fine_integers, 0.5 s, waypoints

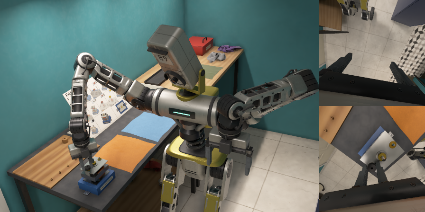R 355 -344 126, 0 0 -100, -81 59 0, 24. L 364 270 335, 0 0 -100, 0 100 0, 110. Base. Camera 1119 472 970, -76 -44 -47, -46 88 -7
35518,-34410,12624,14261,-27975,-16,2386,36401,26970,33509,-10,31405,0,11000,0,0,0

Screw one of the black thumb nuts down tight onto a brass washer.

35546,-34416,12636,14375,-27918,-14,3887,36381,26963,33516,-9,31405,-2,11000,-5,-1,0
